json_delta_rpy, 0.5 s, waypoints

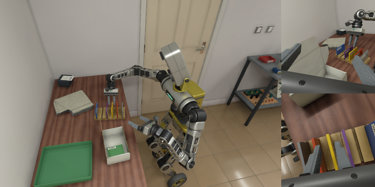R 463 -288 149, 14 42 -90, 94 -35 -1, 28. L 404 104 330, 52 -85 -7, -80 -45 -39, 110. Base. Camera 682 787 1159, -31 -70 -64, -93 38 3

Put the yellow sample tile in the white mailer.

{"right": {"position": {"x": -3.6, "y": -15.4, "z": -0.6}, "rotation": {"roll": -0.6, "pitch": -0.3, "yaw": 3.4}}, "left": {"position": {"x": 0.1, "y": 0.2, "z": 0.0}}}
